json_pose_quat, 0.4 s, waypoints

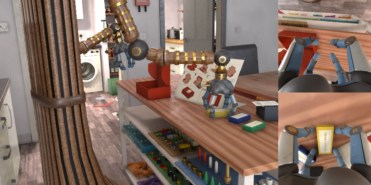R 492 -618 27, 6 8 -100, 98 16 7, 100, tips 0 -60 179, 60 0 179, 0 60 179, -60 0 179. L 503 199 180, 16 -19 -97, -47 85 -24, 60, tips 0 40 179, 40 0 179, 0 -39 179, -39 0 179. Base. Camera -727 -1536 512, 59 77 -24, 79 -62 -5
{"right": {"position": [0.492, -0.618, 0.027], "rotation": [0.006, -0.646, -0.761, -0.049], "gripper": 0.100, "thumb": [0.000, -0.060, 0.179], "index": [0.060, 0.000, 0.179], "middle": [0.000, 0.060, 0.179], "ring": [-0.060, 0.000, 0.179]}, "left": {"position": [0.503, 0.199, 0.180], "rotation": [0.052, -0.248, 0.961, -0.113], "gripper": 0.060, "thumb": [0.000, 0.040, 0.179], "index": [0.040, 0.000, 0.179], "middle": [0.000, -0.039, 0.179], "ring": [-0.039, 0.000, 0.179]}, "base": [0.000, 0.000, 0.000]}

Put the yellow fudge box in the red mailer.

{"right": {"position": [0.492, -0.617, 0.021], "rotation": [0.004, -0.646, -0.761, -0.049], "gripper": 0.097, "thumb": [0.000, -0.058, 0.179], "index": [0.057, 0.000, 0.179], "middle": [0.000, 0.057, 0.179], "ring": [-0.056, -0.001, 0.179]}, "left": {"thumb": [0.000, 0.039, 0.179], "index": [0.039, 0.000, 0.178]}}
